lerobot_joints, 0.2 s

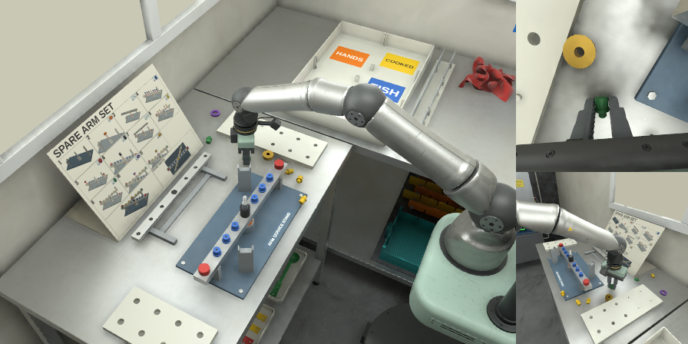R joints -1 59 -8 60 8 62 143, 717 -32 10, 0 0 -100, -50 87 0, 17. Torso joints 483. Camera 181 891 1089, 32 -60 -73, -88 -48 0
{"j1.pos": -1.3, "j2.pos": 58.6, "j3.pos": -8.3, "j4.pos": 60.3, "j5.pos": 8.1, "j6.pos": 61.6, "j7.pos": 143.1, "grip.pos": 16, "t1.pos": 483.0}

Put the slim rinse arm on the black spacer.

{"j1.pos": -1.4, "j2.pos": 59.1, "j3.pos": -8.3, "j4.pos": 60.1, "j5.pos": 8.2, "j6.pos": 61.2, "j7.pos": 143.0, "grip.pos": 0, "t1.pos": 483.0}
